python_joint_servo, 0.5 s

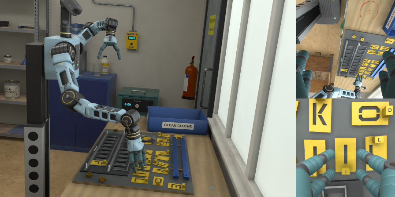R joints 15 40 14 61 36 -76 74, 464 -587 50, 24 -5 -97, -22 -97 0, 32, tips 19 -24 132, 19 25 131, -19 24 131, -19 -26 131. L joints 149 66 -114 132 -44 80 64, 302 139 445, -1 -34 -94, 100 0 -1, 112, tips 19 66 131, 19 -66 131, -19 -66 131, -19 66 131. Torso joints 845. Base. Camera 330 -1806 652, 12 97 -23, 99 -10 7
right.servo_j([0.263, 0.696, 0.244, 1.064, 0.634, -1.325, 1.295])
right.gripper.move(0.032)
right.move_thumb(0.019, -0.024, 0.132)
right.move_index(0.019, 0.025, 0.131)
right.move_middle(-0.019, 0.024, 0.131)
right.move_ring(-0.019, -0.026, 0.131)
left.servo_j([2.602, 1.144, -1.992, 2.310, -0.762, 1.390, 1.114])
left.gripper.move(0.112)
left.move_thumb(0.019, 0.066, 0.131)
left.move_index(0.019, -0.066, 0.131)
left.move_middle(-0.019, -0.066, 0.131)
left.move_ring(-0.019, 0.066, 0.131)
torso.move(0.845)
base.move(0.000, 0.000, 0.000)

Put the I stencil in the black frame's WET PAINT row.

right.servo_j([0.269, 0.681, 0.236, 1.024, 0.627, -1.284, 1.280])
right.gripper.move(0.030)
right.move_thumb(0.019, -0.023, 0.132)
right.move_index(0.019, 0.024, 0.131)
right.move_middle(-0.019, 0.023, 0.131)
right.move_ring(-0.019, -0.024, 0.131)
